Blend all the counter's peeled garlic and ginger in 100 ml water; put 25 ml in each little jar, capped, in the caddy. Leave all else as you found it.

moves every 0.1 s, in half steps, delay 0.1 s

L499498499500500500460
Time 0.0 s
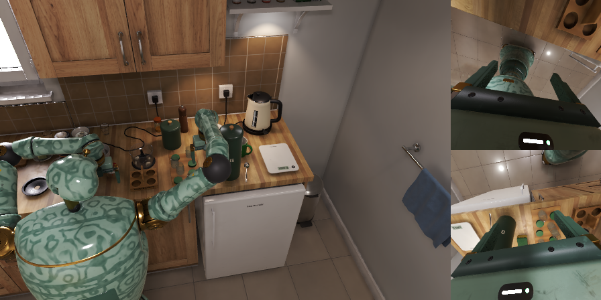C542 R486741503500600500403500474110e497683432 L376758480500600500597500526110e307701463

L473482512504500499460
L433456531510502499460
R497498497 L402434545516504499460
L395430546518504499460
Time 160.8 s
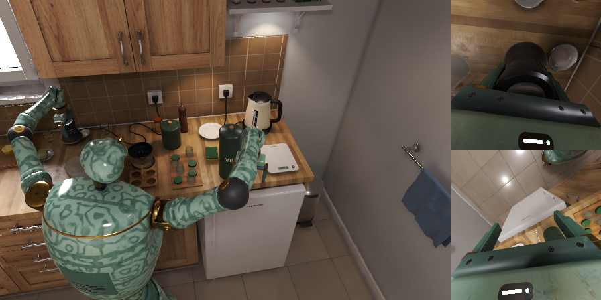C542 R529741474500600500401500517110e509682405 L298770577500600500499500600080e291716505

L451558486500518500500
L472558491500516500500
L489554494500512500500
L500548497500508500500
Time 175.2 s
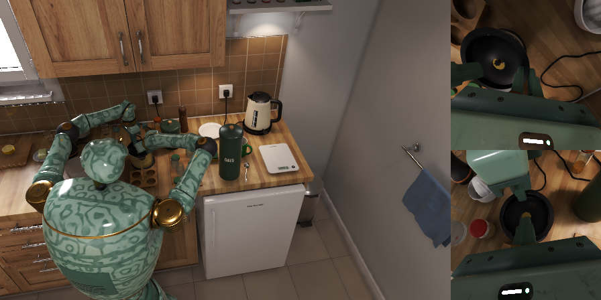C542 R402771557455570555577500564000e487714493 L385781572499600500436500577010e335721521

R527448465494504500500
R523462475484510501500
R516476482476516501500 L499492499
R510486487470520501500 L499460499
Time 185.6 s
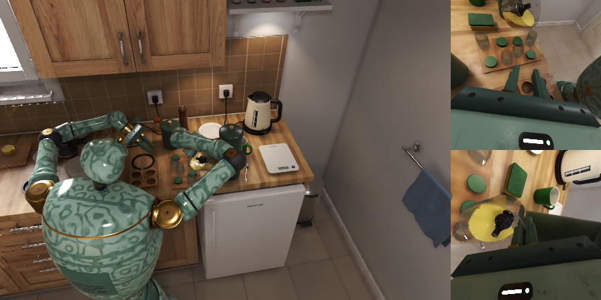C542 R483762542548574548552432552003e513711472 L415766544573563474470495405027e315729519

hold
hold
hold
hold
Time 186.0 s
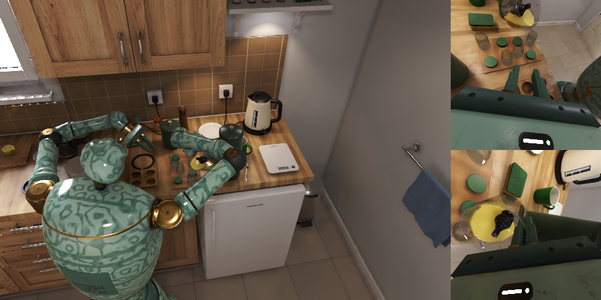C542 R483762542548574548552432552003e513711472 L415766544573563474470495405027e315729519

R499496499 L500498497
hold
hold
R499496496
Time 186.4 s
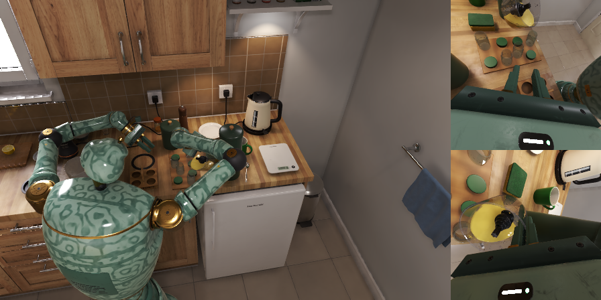C542 R483762542548574548552432552003e513711472 L415766544573563474470495405027e315729519

hold
hold
hold
hold
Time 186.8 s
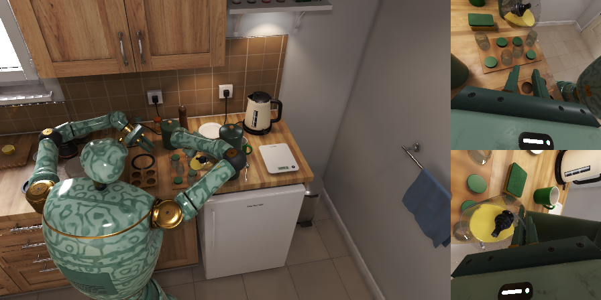C542 R483762542548574548552432552003e513711472 L415766544573563474470495405027e315729519

hold
hold
hold
hold
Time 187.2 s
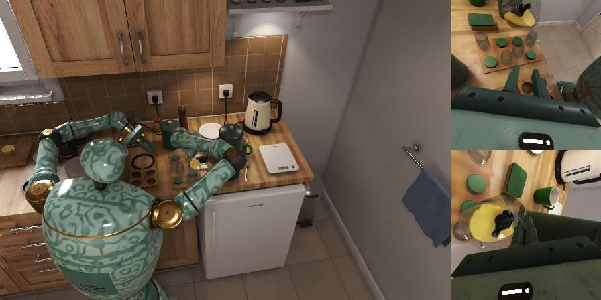C542 R483762542548574548552432552003e513711472 L415766544573563474470495405027e315729519

hold
hold
hold
hold
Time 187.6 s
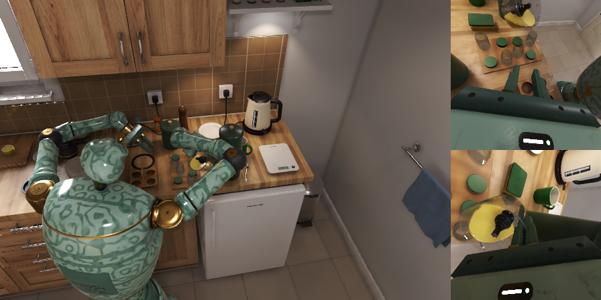C542 R483762542548574548552432552003e513711472 L415766544573563474470495405027e315729519

hold
hold
hold
hold
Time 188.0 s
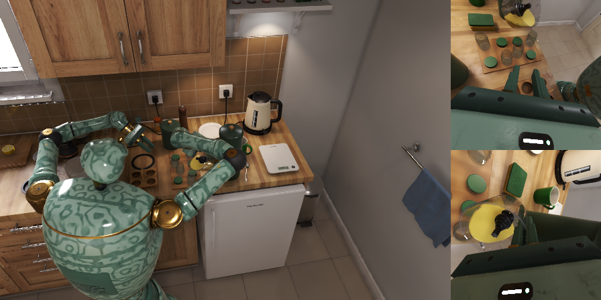C542 R483762542548574548552432552003e513711472 L415766544573563474470495405027e315729519

hold
hold
hold
hold
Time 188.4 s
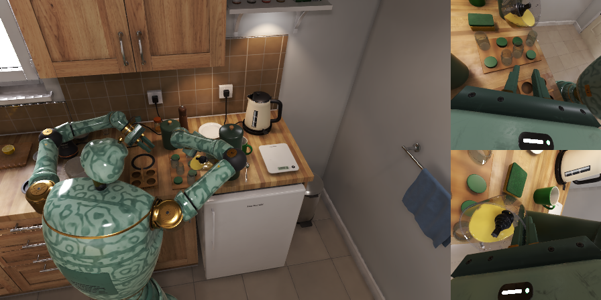C542 R483762542548574548552432552003e513711472 L415766544573563474470495405027e315729519

hold
hold
hold
hold
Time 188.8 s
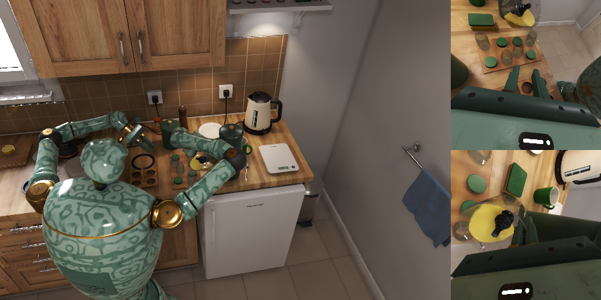C542 R483762542548574548552432552003e513711472 L415766544573563474470495405027e315729519

hold
hold
hold
hold
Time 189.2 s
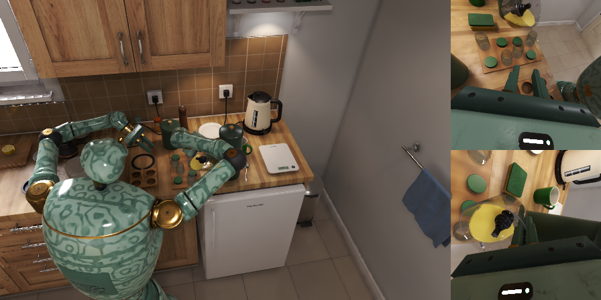C542 R483762542548574548552432552003e513711472 L415766544573563474470495405027e315729519

hold
hold
hold
hold
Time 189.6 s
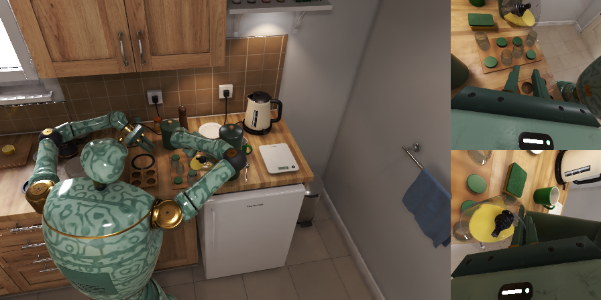C542 R483762542548574548552432552003e513711472 L415766544573563474470495405027e315729519

hold
hold
hold
hold
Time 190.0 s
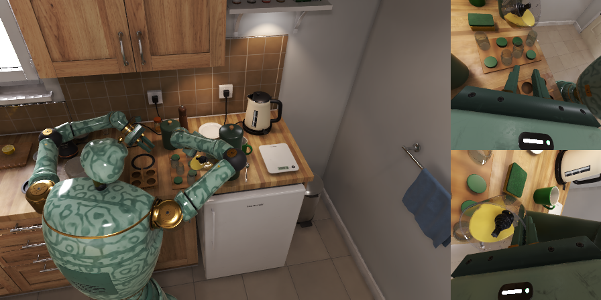C542 R483762542548574548552432552003e513711472 L415766544573563474470495405027e315729519

hold
hold
hold
hold
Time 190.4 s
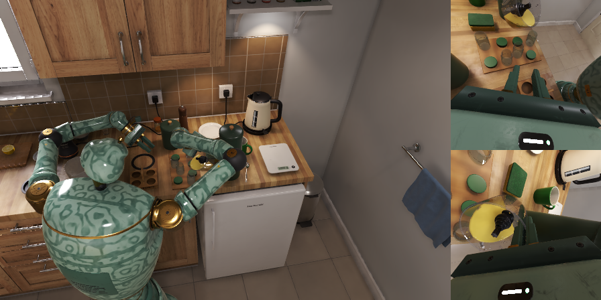C542 R483762542548574548552432552003e513711472 L415766544573563474470495405027e315729519

hold
hold
hold
hold
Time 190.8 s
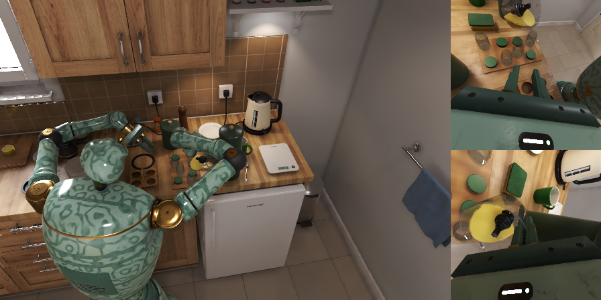C542 R483762542548574548552432552003e513711472 L415766544573563474470495405027e315729519

hold
hold
hold
hold
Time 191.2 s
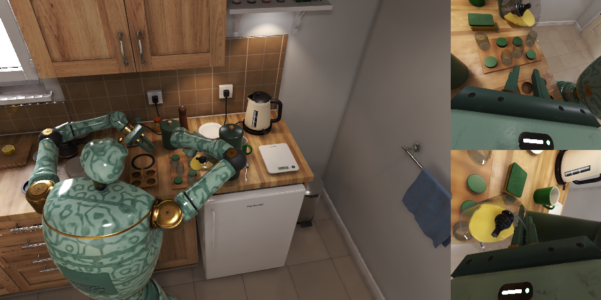C542 R483762542548574548552432552003e513711472 L415766544573563474470495405027e315729519

hold
hold
hold
hold
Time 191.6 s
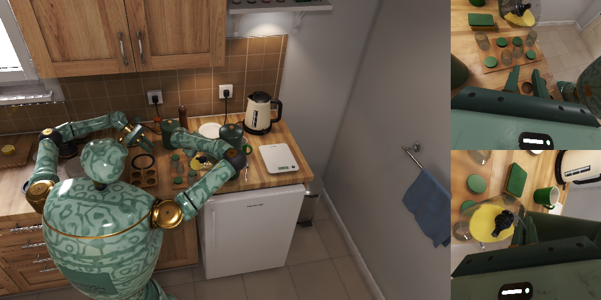C542 R483762542548574548552432552003e513711472 L415766544573563474470495405027e315729519

hold
hold
hold
hold
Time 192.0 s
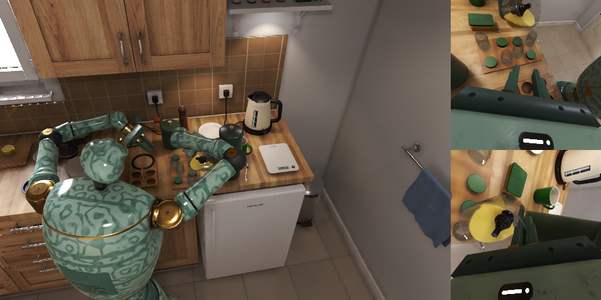C542 R483762542548574548552432552003e513711472 L415766544573563474470495405027e315729519

hold
hold
hold
hold
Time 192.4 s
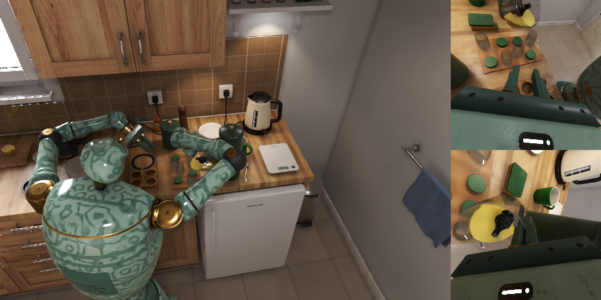C542 R483762542548574548552432552003e513711472 L415766544573563474470495405027e315729519

hold
hold
hold
hold
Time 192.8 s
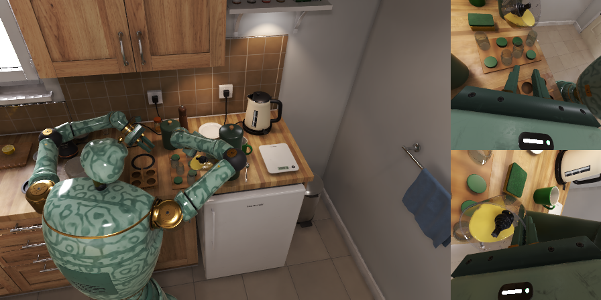C542 R483762542548574548552432552003e513711472 L415766544573563474470495405027e315729519

hold
hold
hold
hold
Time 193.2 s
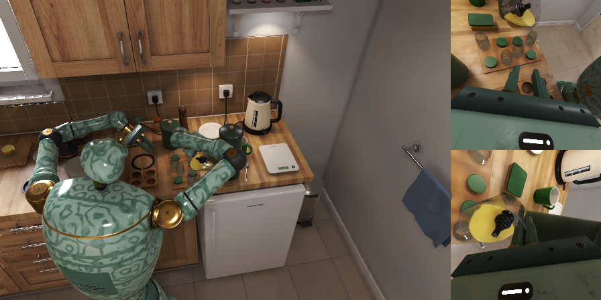C542 R483762542548574548552432552003e513711472 L415766544573563474470495405027e315729519

hold
hold
hold
hold
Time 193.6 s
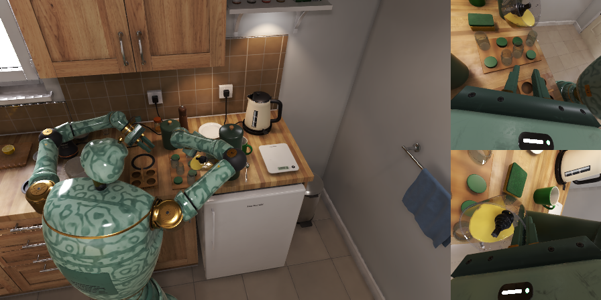C542 R483762542548574548552432552003e513711472 L415766544573563474470495405027e315729519

hold
hold
hold
hold
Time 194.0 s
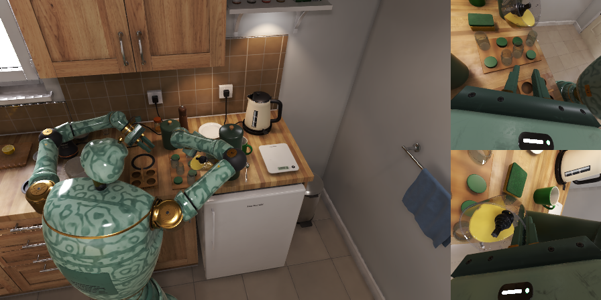C542 R483762542548574548552432552003e513711472 L415766544573563474470495405027e315729519

hold
hold
hold
hold
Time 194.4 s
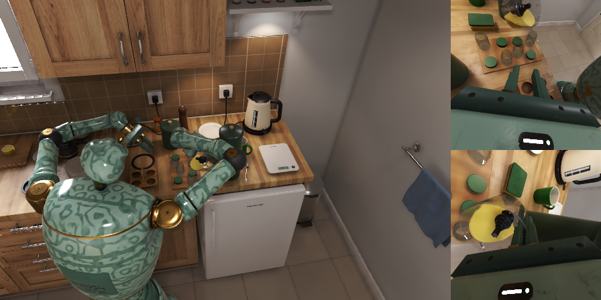C542 R483762542548574548552432552003e513711472 L415766544573563474470495405027e315729519

hold
hold
hold
hold
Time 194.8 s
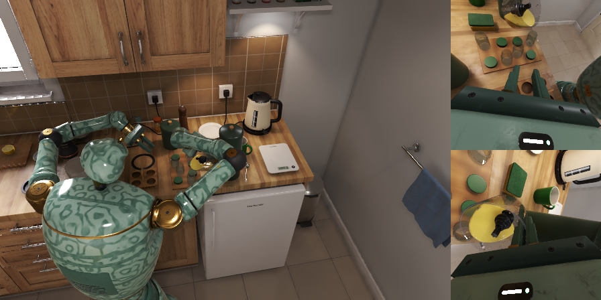C542 R483762542548574548552432552003e513711472 L415766544573563474470495405027e315729519

hold
hold
hold
hold
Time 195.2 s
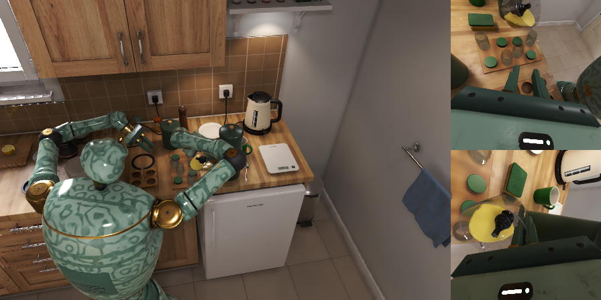C542 R483762542548574548552432552003e513711472 L415766544573563474470495405027e315729519

hold
R499498499
R499504499
R497508497503498500500
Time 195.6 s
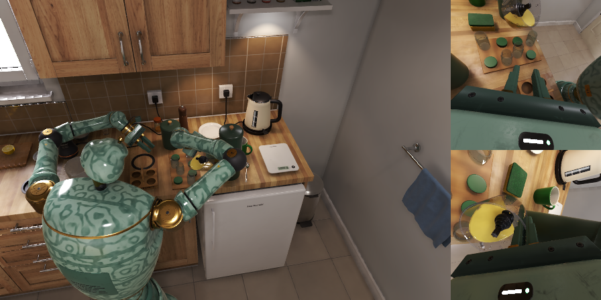C542 R483762542548574548552432552003e513711472 L415766544573563474470495405027e315729519

R494510494504498499500
R494508494504500496500
R493506493506500494500
R493502493507500493500
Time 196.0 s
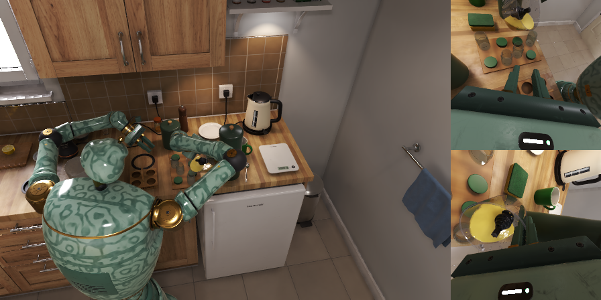C542 R482764541549571551550429550003e513712472 L415766544573563474470495405027e315729519

R494500491507500493500
R493496493509500492500
R492492491509500492500
R492490491509500492500
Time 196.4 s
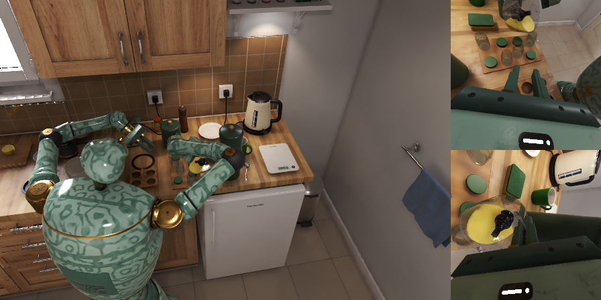C542 R481764540553564555545423545003e512711474 L415766544573563474470495405027e315729519

R494490491507500493500
R494492494507500493500
R496494496506500494500
R494494494506500494500
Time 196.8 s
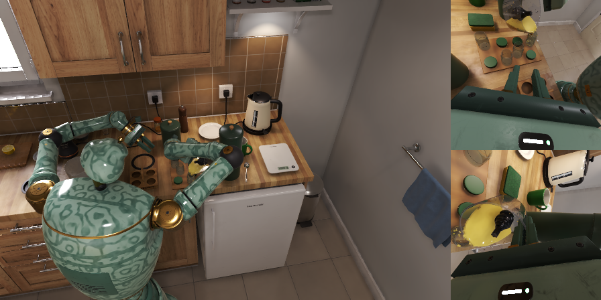C542 R480763539556559558541419541003e510710475 L415766544573563474470495405027e315729519

R496494493506500494500
R497494494504500496500
R497496497501500496500
R497496497
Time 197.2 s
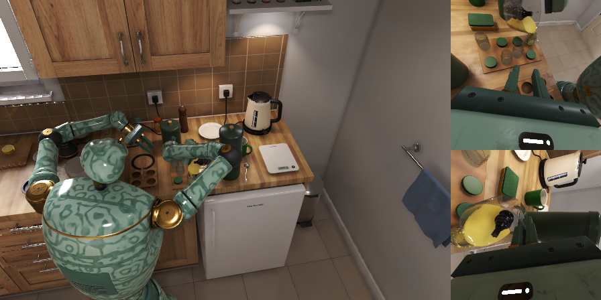C542 R479762538558555560539416539003e509709475 L415766544573563474470495405027e315729519

R497496497501500499500
hold
hold
hold
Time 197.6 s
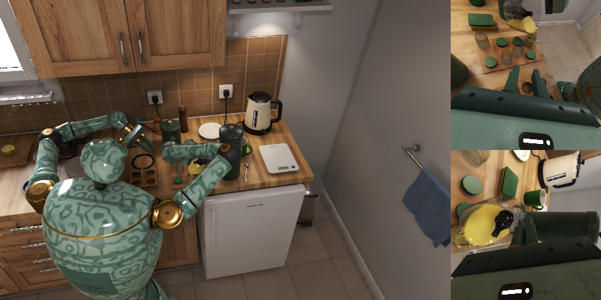C542 R479762538558554560538416539003e508709476 L415766544573563474470495405027e315729519

R501500501497500503500
R506502503494500506500
R507506504491500508500
R508506506491500511500
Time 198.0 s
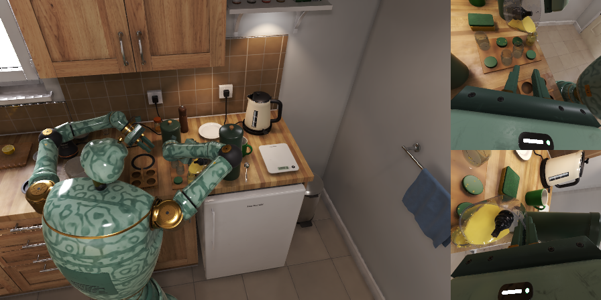C542 R480763539556559558541419542003e510710475 L415766544573563474470495405027e315729519

R506506506491500511500
R504504504491500508500
R503502503493500507500
R503502500496500504500
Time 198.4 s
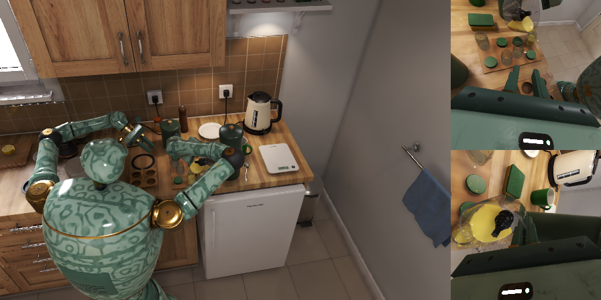C542 R481764540552566554547425547003e512712473 L415766544573563474470495405027e315729519

hold
hold
hold
hold
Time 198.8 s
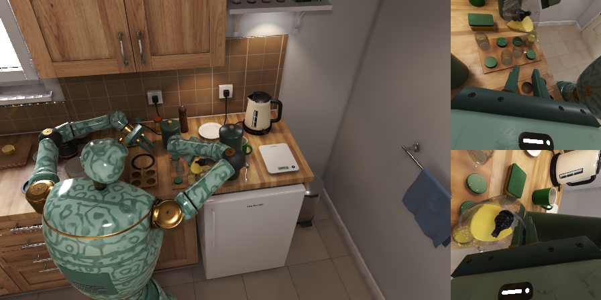C542 R481765540552567554547425547003e512712473 L415766544573563474470495405027e315729519

hold
hold
hold
hold
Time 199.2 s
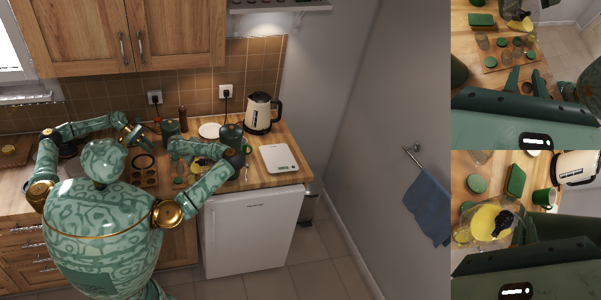C542 R481765540552567554547425547003e512712473 L415766544573563474470495405027e315729519

hold
hold
hold
hold
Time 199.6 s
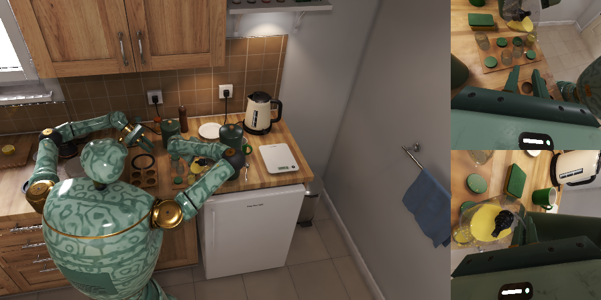C542 R481765540552567554547425547003e512712473 L415766544573563474470495405027e315729519

hold
hold
hold
hold
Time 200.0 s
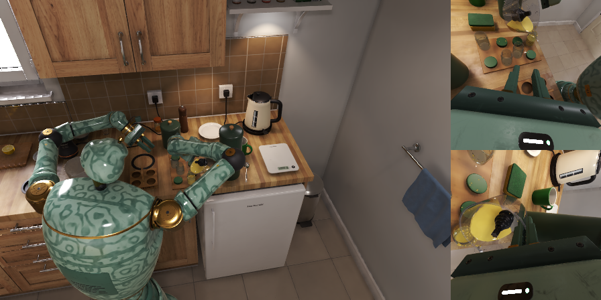C542 R481765540552567554547425547003e512712473 L415766544573563474470495405027e315729519

hold
hold
hold
hold
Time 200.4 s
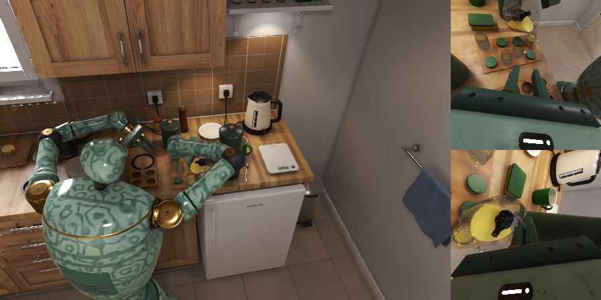C542 R481765540552567554547425547003e512712473 L415766544573563474470495405027e315729519

hold
hold
hold
hold
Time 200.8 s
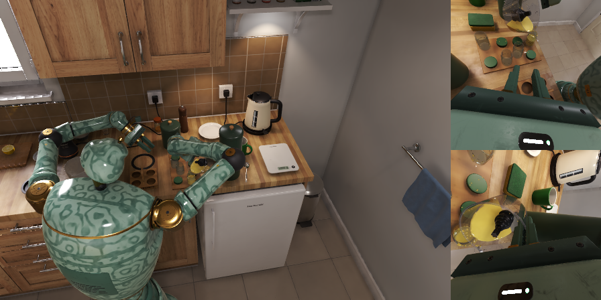C542 R481765540552567554547425547003e512712473 L415766544573563474470495405027e315729519

hold
hold
hold
hold
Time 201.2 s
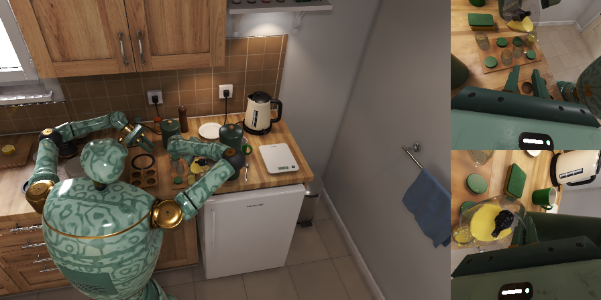C542 R481765540552567554547425547003e512712473 L415766544573563474470495405027e315729519

hold
hold
hold
hold
